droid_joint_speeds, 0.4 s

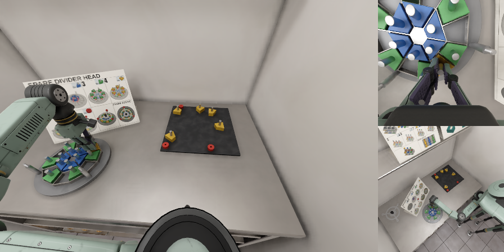R joints -92 99 83 85 81 98 92, 599 427 63, 0 0 -100, 100 6 0, 10. Torso joints 592. Base. Camera 239 -2 507, 73 -2 -68, -2 -100 0

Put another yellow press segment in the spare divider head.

[0.00, 0.00, 0.00, 0.00, 0.00, 0.00, 0.00, 0.83, 0.000, 0.000, 0.000, 0.000]
